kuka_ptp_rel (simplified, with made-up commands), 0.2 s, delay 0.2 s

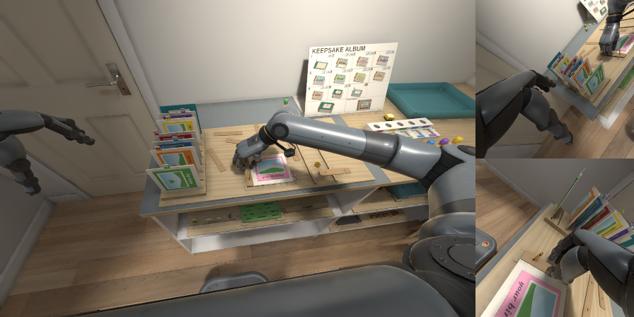R joints 45 64 -55 117 92 -55 -35, 488 -95 53, 1 1 -100, 5 100 1, 13, tips 17 32 124, 25 61 125, 6 62 125, -13 41 67. L joints 67 146 -64 136 -48 46 164, 372 294 307, 0 1 -100, -94 34 0, 96, tips 17 13 122, 29 -106 123, 6 -107 125, -18 -107 121. Torso joints 675. Base. Head -8 52. Camera 125 -10 573, 61 -9 -79, -14 -99 0

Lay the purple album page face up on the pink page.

R: PTP_REL {A1 2.50, A2 0.82, A3 1.35, A4 2.23, A5 -3.02, A6 -0.22, A7 11.21}
R: GRIP(13.7)
L: PTP_REL {A1 -0.07, A2 -0.08, A3 0.05, A4 -0.02, A5 -0.05, A6 -0.04, A7 0.07}
